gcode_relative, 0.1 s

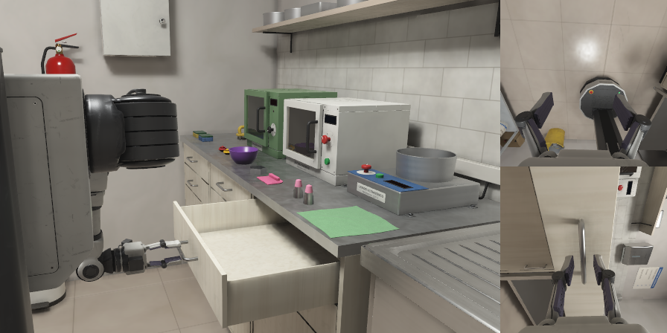R 499 -366 787, 0 -100 0, 0 0 100, 34. L 563 248 908, 0 0 -100, 0 -100 0, 96. Camera -584 -172 1276, 91 -35 -22, -35 -94 1

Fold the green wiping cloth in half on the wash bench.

T1 G91 G1 X-0.1 Y7.1 Z-0.1
T2 G91 G1 X-0.1 Y0.3 Z-0.1
